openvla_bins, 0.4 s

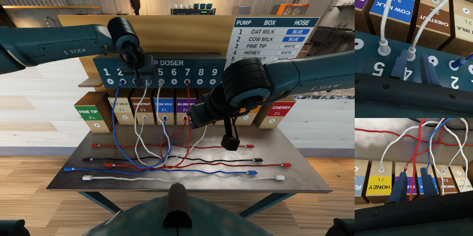R 67 19 383, -20 36 91, -91 27 -30, 26. L -138 -160 499, -2 21 98, -100 2 -3, 26. Base. Head 0 41. Camera 1303, 0 -75 -66

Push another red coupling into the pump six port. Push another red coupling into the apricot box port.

159 133 145 128 172 165 61 107 167 77 127 104 102 59 128 128 128 128 128
